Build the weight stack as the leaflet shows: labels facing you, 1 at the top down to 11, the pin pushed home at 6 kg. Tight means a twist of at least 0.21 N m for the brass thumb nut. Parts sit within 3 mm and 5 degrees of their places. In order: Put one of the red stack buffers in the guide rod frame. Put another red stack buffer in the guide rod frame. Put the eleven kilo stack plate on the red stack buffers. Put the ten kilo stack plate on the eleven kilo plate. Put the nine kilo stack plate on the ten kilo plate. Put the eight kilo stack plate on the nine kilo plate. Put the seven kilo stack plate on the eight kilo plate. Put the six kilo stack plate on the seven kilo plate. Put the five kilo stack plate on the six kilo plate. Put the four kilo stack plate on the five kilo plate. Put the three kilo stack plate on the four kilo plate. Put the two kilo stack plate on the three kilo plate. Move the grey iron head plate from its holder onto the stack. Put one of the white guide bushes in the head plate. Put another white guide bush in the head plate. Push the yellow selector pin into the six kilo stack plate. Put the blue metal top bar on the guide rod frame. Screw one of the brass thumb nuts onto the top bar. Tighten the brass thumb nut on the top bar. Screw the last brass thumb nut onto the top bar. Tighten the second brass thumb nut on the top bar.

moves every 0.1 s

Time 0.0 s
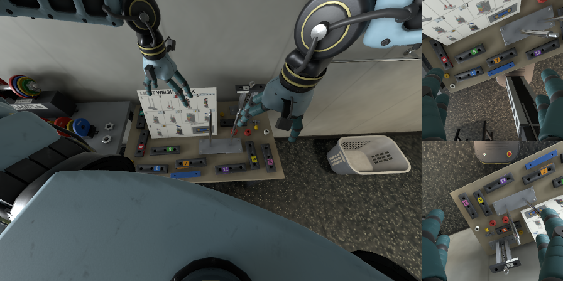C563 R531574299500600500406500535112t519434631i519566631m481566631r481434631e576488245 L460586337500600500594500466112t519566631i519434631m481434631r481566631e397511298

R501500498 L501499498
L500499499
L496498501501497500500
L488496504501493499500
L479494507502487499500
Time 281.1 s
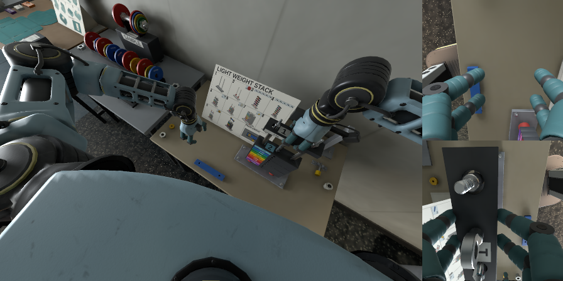C564 R558597298503600502444504417043t519451631i519511632m481510632r481451631e614546246 L475636323501600500556500583058t519557631i519483631m481483631r481558631e405551317

R499511498i499457465m499457465r498551488e499501502
R500510498i499457465m499457465r498551488
Ri499457465m499457465r498551488
R500501498500500499500i499457465m499458465r498551488
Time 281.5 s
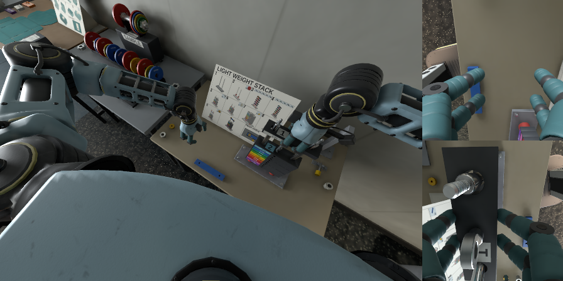C563 R558599298503600503444504417043t519451631i519510632m481510632r481451631e614547247 L475636323501600500556499583058t519557631i519483631m481483631r481558631e405551317

Ri499457465m499458465r498551488
R500501499i499457465m499458465r498551488
Ri499457465m499458466r498551488
R500499498i499457465m499458466r498551488
R500496498i499457465m499458466r498551488
R500495498501500499500i499457465m499458466r498551488
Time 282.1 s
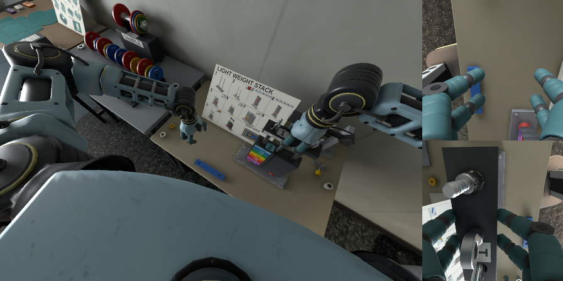C563 R558599298504600503444504417043t519451631i519510632m481510632r481451631e614546247 L475636323501600500556500583058t519557631i519483631m481483631r481558631e405551317

R500495499503500499500i499457465m499458466r498551488
R500496498504500499500i499457465m499458466r498551488
R500496498504500501500i499457465m499458466r498551488
R500496498503500502500i499457465m499457466r498551488
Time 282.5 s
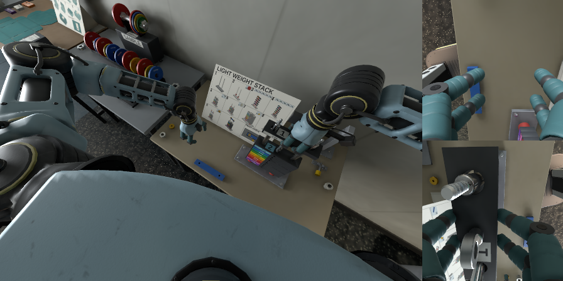C563 R557599297503600505444506417043t519452631i519511632m481510632r481451631e614546245 L475636323501600500556500583058t519557631i519483631m481483631r481558631e405551317

R500496499502500503500i499457466m499457466r498551488
R500496500500500503500i499457466m499457466r498551488
R500496500499500502500i499458466m499457465r498550488
R499496499498500501500i499457465m499457465r498550488
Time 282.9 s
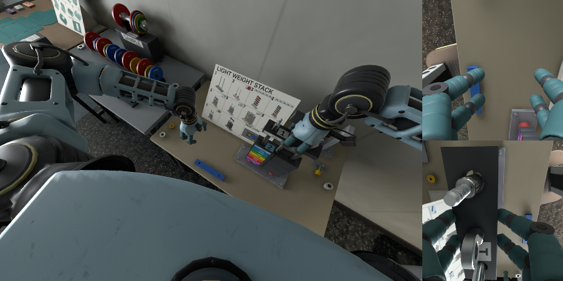C563 R558599298500600504444503417043t519452631i519511632m481510632r481451631e614547244 L475636323501600500556500583058t519557631i519483631m481483631r481558631e405551317

R498496499498500499500i499457465m499457465r498550488
R498497499498500497500i499457465m499457465r498550488
R498497498499500496500i499457465m499457465r498550488
R498498498500500496500i499457465m499457465r498550488
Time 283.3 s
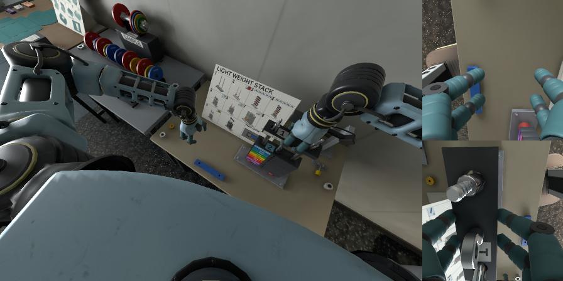C564 R558599298502600502444503417043t519452631i519511632m481510632r481451631e614547246 L475636323501600500556500583058t519557631i519483631m481483631r481558631e405551316

R499499498501500497500i499457465m499457465r498550488
R499499498i499457465m499457465r498550488
R500498498501500499500i499457465m499457465r498550488
Ri499457465m499457465r498550488
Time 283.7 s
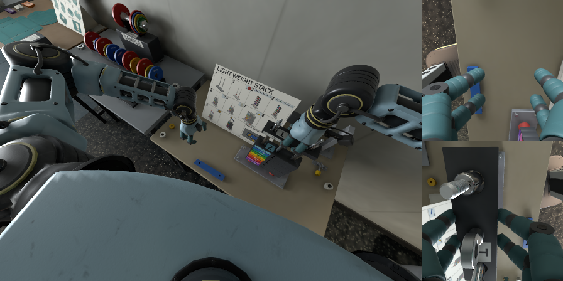C563 R558600298504600502444504417043t519452631i519511632m481510632r481451631e614547247 L475636323501600500556500583058t519557631i519483631m481483631r481558631e405551317

Ri499457465m499457465r498550488
Ri499457465m499457465r498550488
Ri499457465m499457465r498550488
R500499499i499457465m499457465r498550488
R500505499i499457465m499457465r498550488
R500512498i499457465m498457465r498550488
R500513498i498457465m498457465r498550488
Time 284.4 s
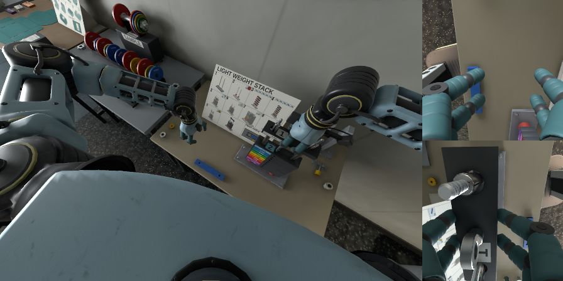C563 R558601298504600503444505417043t519452631i519511632m481510632r481451631e614547247 L476636323501600500556499583058t519557631i519483631m481483631r481558631e405551317

R500511499i498457465m498457465r498550488
Ri498457465m498457465r498550488
Ri498457465m498457465r498550488
Ri498457465m498457465r498550488
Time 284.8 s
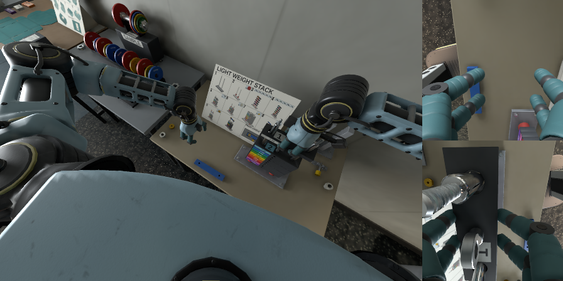C564 R557605298504600502444504417043t519452631i519511632m481510632r481451631e613549246 L475636323501600500556500583058t519557631i519483631m481483631r481558631e405551316

Ri498457465m498457465r498550488
R500500499i498457465m498457465r498550488
R500508499i498457465m498457465r498550488
R500511498i498457465m498457465r498550488
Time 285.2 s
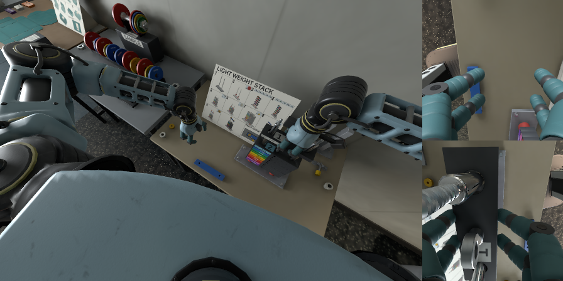C563 R558606298504600502444504417043t519452631i519511632m481510632r481451631e614549246 L475636323501600500556500583058t519557631i519483631m481483631r481558631e405551317

R499508498i498457465m498457465r498550488
Ri498457465m498457465r498550488
Ri498457465m498457465r498550488
Ri498457465m498457465r498550488
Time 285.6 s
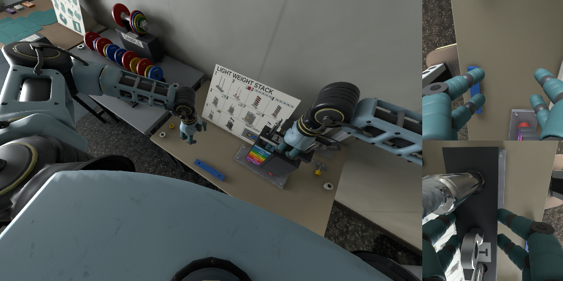C563 R557609298504600502444504417043t519452631i519511632m481510632r481451631e613551246 L475636323501600500556500583058t519557631i519483631m481483631r481558631e405551317

Ri498457465m498457465r498550488
R500497499i498457465m498457465r498550488
R500504499t501535495i498457465m498457465r498550488
R500511498i498457465m498457465r498550488
R500511498i498457465m498457465r498550488
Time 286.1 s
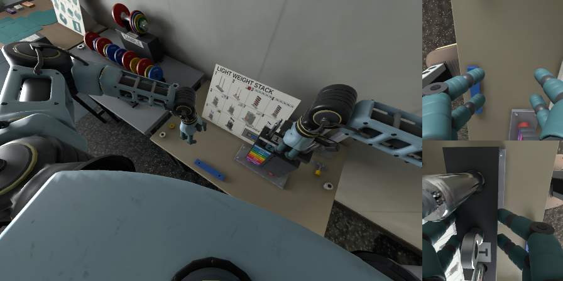C563 R558611298504600502444504417043t519452631i519511632m481510632r481451631e613551246 L475636323501600500556500583058t519557631i519483631m481483631r481558631e405551317

Ri498457465m498457465r498550488
Ri498457465m498457465r498550488
Ri498457465m498457465r498550488
Ri498457465m498457465r498550488
Ri498457465m498457465r498550488
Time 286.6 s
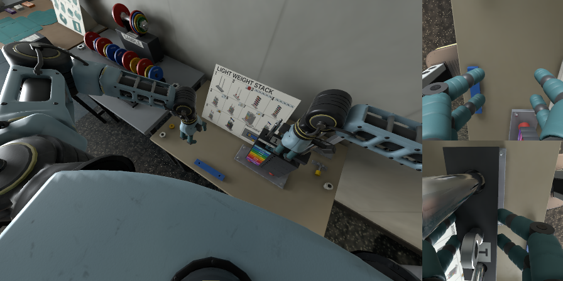C563 R558613298504600503444504417043t519452631i519511632m481510632r481451631e613552246 L475636323501600500556500583058t519557631i519483631m481483631r481558631e405551317

R500500499i498457465m498457465r498550488
R500508499i498457465m498457465r498550488
R499512499i498457465m498457465r498550488
Ri498457465m498457465r498550488
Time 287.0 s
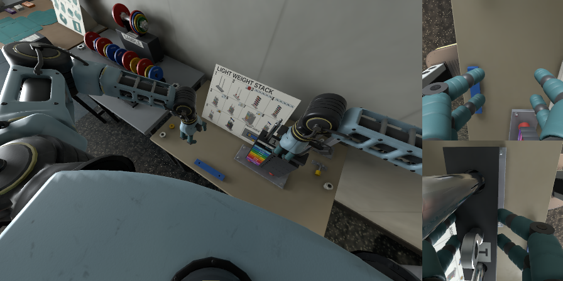C563 R558617298503600502444504417043t519452631i519511632m481510632r481451631e613554246 L475636323501600500556500583058t519557631i519483631m481483631r481558631e405551317

Ri498457465m498457465r498550488
R500497498i498457466m498457466r498550489
Ri498457466m498457466r498550489
Ri498457465m498457465r498550488
R500497499i499457465m498457466r498550489
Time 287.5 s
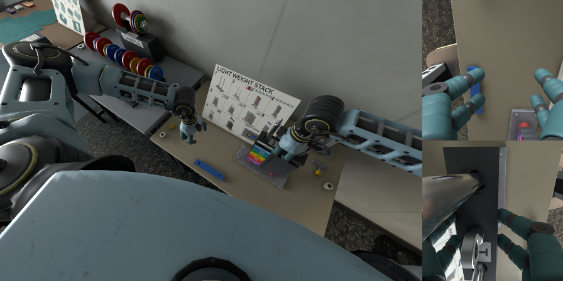C563 R558618298504600502444504417043t519452631i519511632m481510632r481451631e613554246 L475636323501600500556500583058t519557631i519483631m481483631r481558631e405551317

R500503499i499457465m499457466r498550489
R499510499i499457465m499457466r498550489
R500512498501500500500i499457465m499457466r498550489
R500509498502500501500i499457465m499457466r498550489
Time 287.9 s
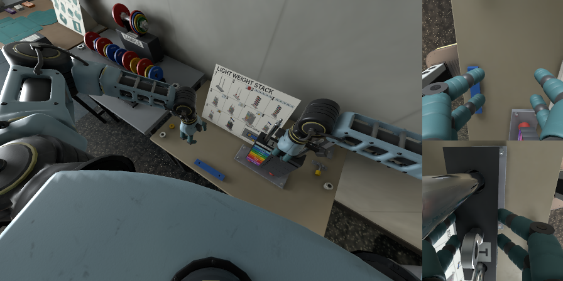C563 R558621298503600502444504417043t519452631i519511632m481510632r481451631e613556247 L475636323501600500556500583058t519557631i519483631m481483631r481558631e405551317

Ri499457465m499457466r498550489
Ri499457465m499457466r498550489
Ri499457465m499457466r498550489
Ri499457465m499457466r498550489
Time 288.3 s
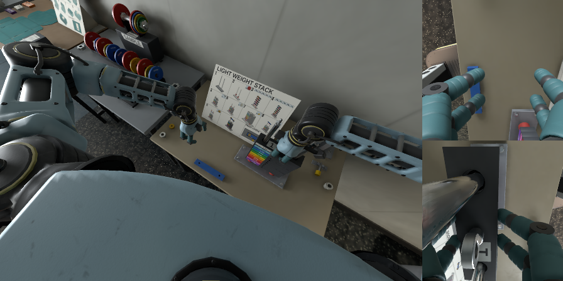C563 R558623298502600504444504417043t519452631i519511632m481510632r481451631e613556245 L475636323501600500556500583058t519557631i519483631m481483631r481558631e405551317

Ri499457465m499457466r498550489
Ri499457465m499457466r498550489
Rt500491500i499490495m499490494r500493500
Rt500483499i500510500m500508499r500492500
Rt500482498i500508499r500492500
Rt500483496i500509499m500508499r500492499
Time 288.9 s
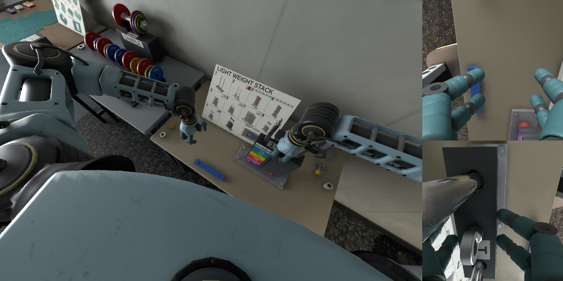C563 R558622298503600504444505417061t520438630i519515631m481514631r481445632e614556246 L475636323501600500556499583058t519557631i519483631m481483631r481558631e405551317

R500503499500500501500t500499499i500505500m500506500r500496499
R500504499t499507502i500500501m500501501r500499500
Rt499510503i500498501
Ri500498500r500502500
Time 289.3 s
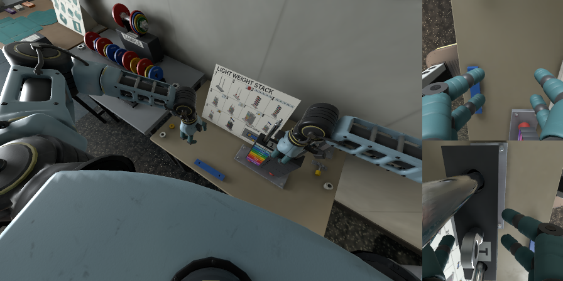C563 R558623298502600504444504417063t519439631i519518632m481518631r481441631e613556245 L475636323501600500556500583058t519557631i519483631m481483631r481558631e405551317

Rt500504501m500499500
R500499499t500502500
hold
Rm500499500
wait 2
R499489498 L500499499501492502500t500488500i500486500m500486500r500487500
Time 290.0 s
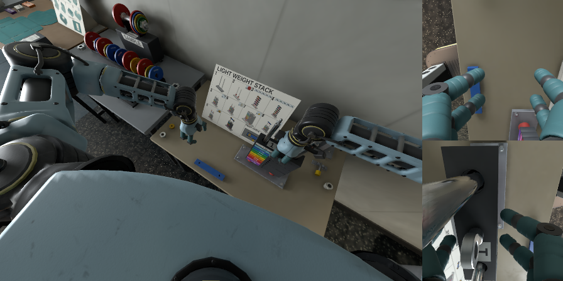C563 R558623298502600504444504417058t519443631i519517631m481517631r481443631e614556245 L475636323501600500556500583058t519557631i519483631m481483631r481558631e405551317

R499478498e501488501 L500500500502482504500
R499467497 L501502501503467507500t500488500r500488500
R499462497 L502505502503456510500t500488500r500488500
R499457497 L503508503502449512500t500488500r500488500
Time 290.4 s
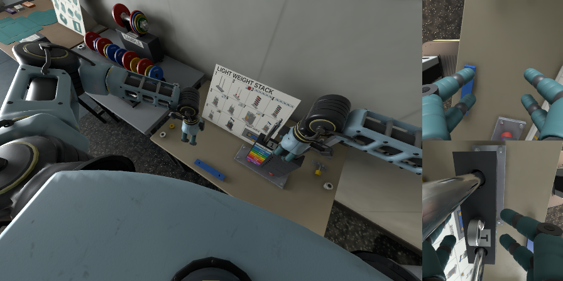C563 R558614297502600504444504417058t519443631i519517631m481517631r481443631e614552245 L476637324494600502529500596057t519543631i519470631m481470631r481545631e409552319

R500452500 L503510505500447513500t500488500r500488500
R504449506 L502512507498446513500t500497500i500505499m500505499r500495500e527510510
R510448515 L501513509496445513500t500488498i500521495m500521495r500480497e524510508
R522453526500500499500 L498515510494445512500t500496499i500505499m500505499r500495499
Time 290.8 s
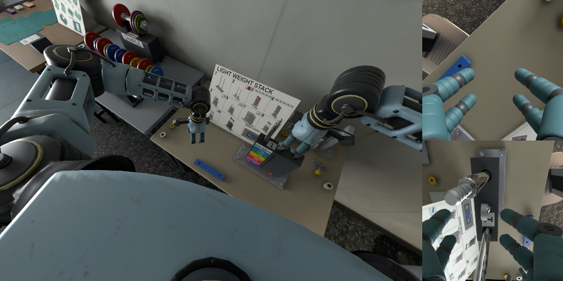C563 R559598299502600504444504418058t519443631i519517631m481517631r481443631e614546245 L476641326480598492468502595042t519533631i519474630m481474630r481533631e417556322

R534461535501500499500 L496516512493445511500t500485497i500516496m500516496r500479496
R550472540 L493517513491445509500t500503501i500488502m500488502r500505501
R562482540 L491517513490445508500
R574491534 L487517513489445506500r500510502
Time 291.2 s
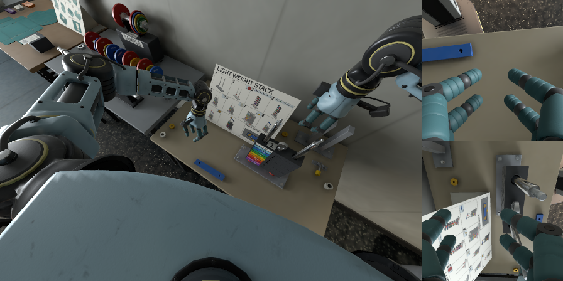C563 R573587311502600505444505417058t519443631i519517631m481517631r481443631e614543246 L474646330481593469418503557036t519528631i519476630m481476630r481526630e420561322

R581497525500500499500 L484516513488445504500m500493501
R585503512499500499500 L480516513488445502500
R584507501499500500500e506499485 L477515513488445500500
R578513491498500500500e507503481 L473514513488445498500
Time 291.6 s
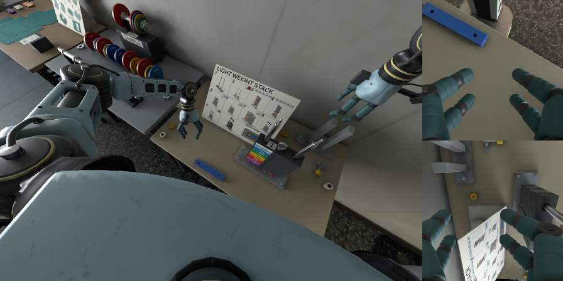C563 R599587318501600503444503417058t519443631i519517631m481517631r481443631e615543242 L469652334504587451400503497045t519531631i519469631m481469631r481531631e415565319

R568518485498500500500e506504483 L470512512489445496500
R549523485 L466511511489445495500
R531525488498500499500 L463510511490445494500
R515519493 L461509510491445492500
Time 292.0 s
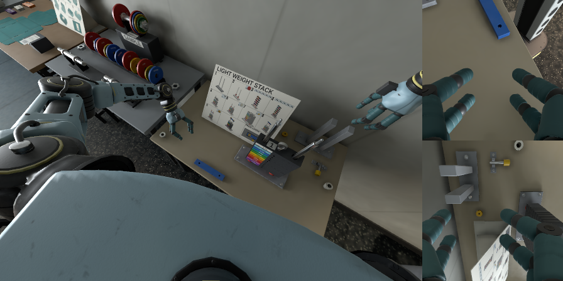C563 R618594314500600501444501417058t519443631i519517631m481517631r481443631e617545237 L460656338540579454422503438046t519531631i519469631m481469631r481531631e403567312

R506510496 L459507509492445491500
L458506507494445490500
L458504506495445489500
L460502505497446489500
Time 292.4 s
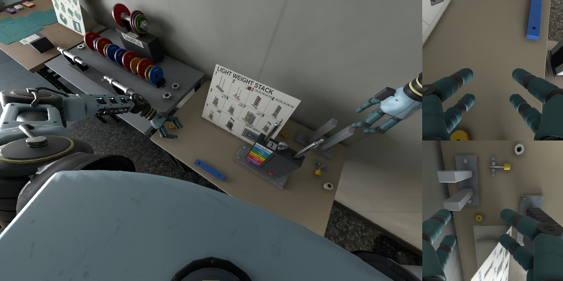C563 R620596313500600500444500417058t519443631i519517631m481517631r481443631e618546236 L448658342569570482474502403046t519531631i519469631m481469631r481531631e390566300

L462500504499448489500
L467499503500454491500
L472499501501459492500
L478500500502465493500
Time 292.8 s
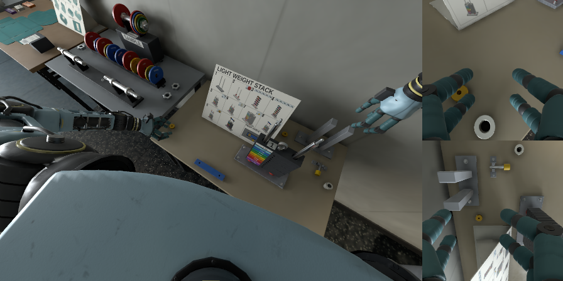C563 R620596313501600500444500417058t519443631i519517631m481517631r481443631e618546237 L436657345575562523529500404046t519531631i519469631m481469631r481531631e382561290

L482500499502468494500
R500500499 L486499498503471495500
L488499498503472495500
L491499498504473495500
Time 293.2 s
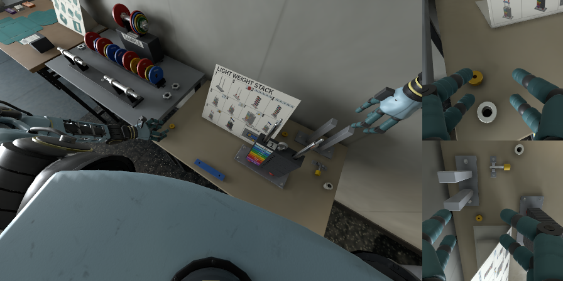C563 R620596313501600500444500417058t519443631i519517631m481517631r481443631e618546237 L431657345567556549559500420046t519531631i519469631m481469631r481531631e379558287

L492499499504473495500
L495499499504476496500
L497500499503481498500
L498501499502488499500
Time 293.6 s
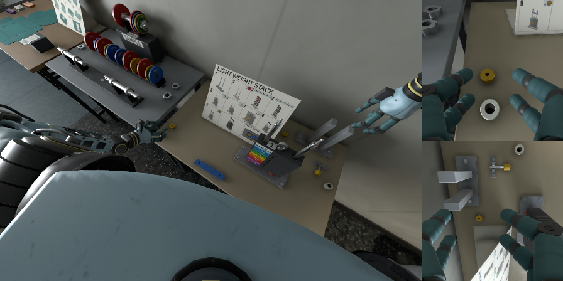C563 R620596313501600500444500417058t519443631i519517631m481517631r481443631e618546237 L428657346553551568579499439046t519531631i519469631m481469631r481531631e379559285

hold
hold
L500499499500499500500
hold
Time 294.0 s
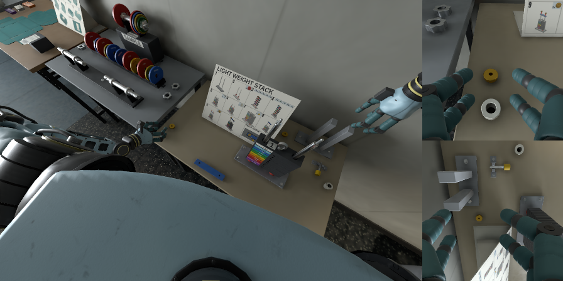C563 R620596313501600500444500417058t519443631i519517631m481517631r481443631e618546237 L428657346550550571582499443046t519531631i519469631m481469631r481531631e379559285

hold
hold
L500507500
L499515500
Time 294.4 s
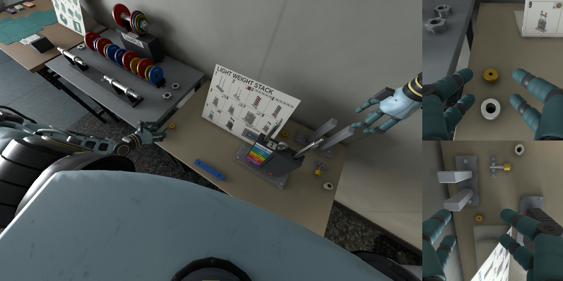C563 R620596313501600500444500417058t519443631i519517631m481517631r481443631e618546237 L428657346549550571582500443046t519531631i519469631m481469631r481531631e379560285

L499521501
L499522500501500500500
L499520500e508518505
L500517499
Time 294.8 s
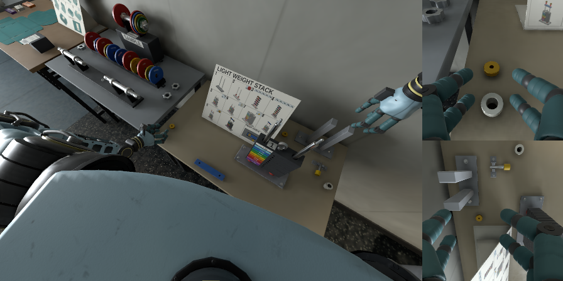C563 R620596313501600500444500417058t519443631i519517631m481517631r481443631e618546237 L428665346550550571582500443046t519531631i519469631m481469631r481531631e381566286

L500511500
L500506499
hold
hold
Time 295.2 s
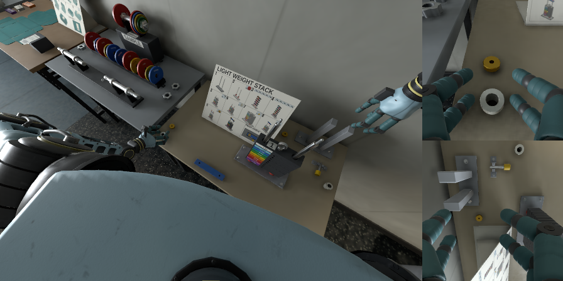C563 R620596313501600500444500417058t519443631i519517631m481517631r481443631e618546237 L428668346549550571582500443046t519531631i519469631m481469631r481531631e382569287

hold
Lt500490500i500510500m500510500r500490500
Lt500492499i500512498m500512498r500487498
Lt500496500i500504500m500504500r500496500
Lt500496500i500504500m500504500r500496500
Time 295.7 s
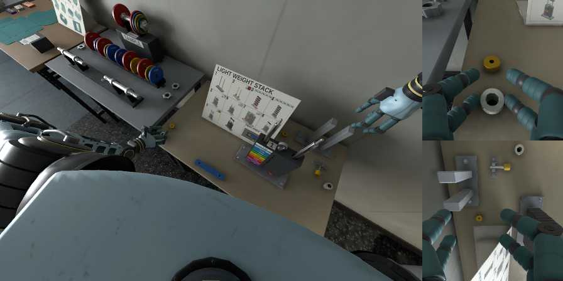C563 R620596313501600500444500417058t519443631i519517631m481517631r481443631e618546237 L428668346549550571582500443030t519524631i519478630m481477630r481522630e382569287

Lt500489497i500515496m500515496r500485495
Lt500477491i500532485m500532485r500467484
Lt500472486i500540476m500541475r500458474
Lt500507503i500490504m500500501r500501501
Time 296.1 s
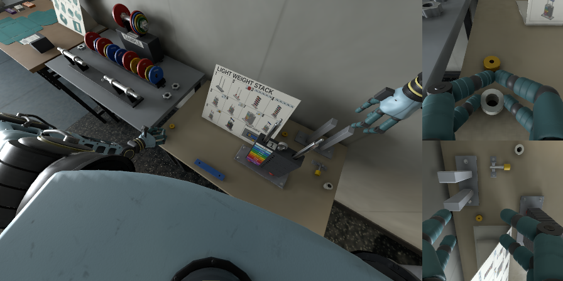C563 R620596313501600500444500417058t519443631i519517631m481517631r481443631e618546237 L428668346549550571582500443000t519508625i519497623m481480630r481519630e382569287

Lt500513506
Lt500513505
Lm500501501
hold
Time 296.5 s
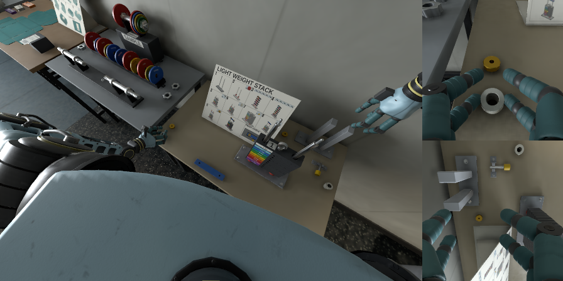C563 R620596313501600500444500417058t519443631i519517631m481517631r481443631e618546237 L428668346549550571582500443023t519521631i519481631m481478631r481522631e382569287

Lt500500501
Lt500499500m500502500r500498500
L500498499
L500490499m500503499
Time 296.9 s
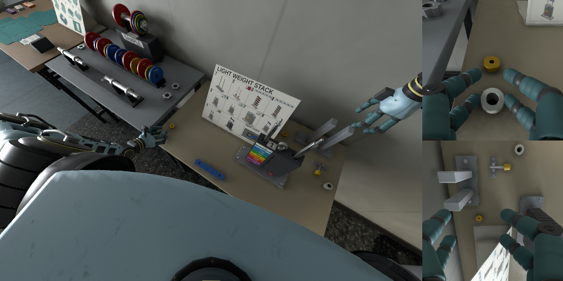C563 R620596313501600500444500417058t519443631i519517631m481517631r481443631e618546237 L428667346549550571582500443024t519520631i519479631m481478632r481522632e382569287

L500480499
L500473500r500497500
L501471500500501500500m500503499r500497499
L508477503500506500500
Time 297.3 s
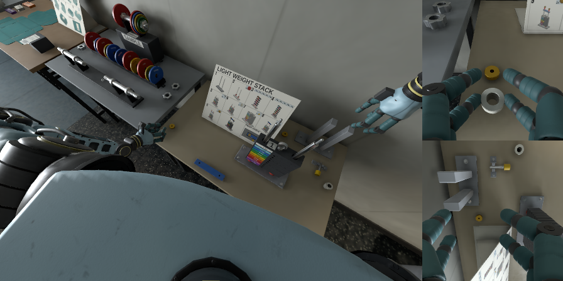C563 R620596313501600500444500417058t519443631i519517631m481517631r481443631e618546237 L428659346549550571582500443024t519520631i519479631m481479632r481522632e380562286

L518483506500511499500r500496499
L534486512500515499500m500503498r500496499
L548485517500516500500
L559482518500516500500
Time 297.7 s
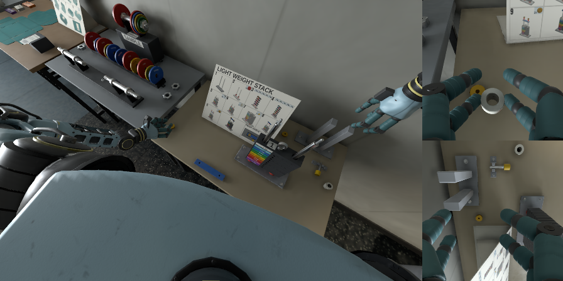C563 R620596313501600500444500417058t519443631i519517631m481517631r481443631e618546237 L440655350560550562572499431024t519520631i519479631m481479631r481522632e380561287

L564479517500515500500
L564477514500514500500r500495498
L564475512500513500500
L564473509500512500500
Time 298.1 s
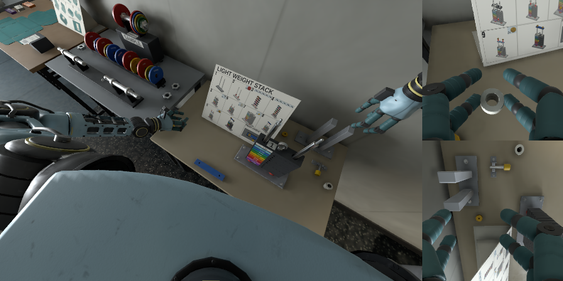C563 R620596313501600500444500417058t519443631i519517631m481517631r481443631e618546237 L461647355569550552560499420024t519520631i519479631m481478631r481521631e383564291

L564471507500511499500m500504500
L563469504500511499500
L562468502500511499500m500505500
L562465498500511500500r500496499e516516513
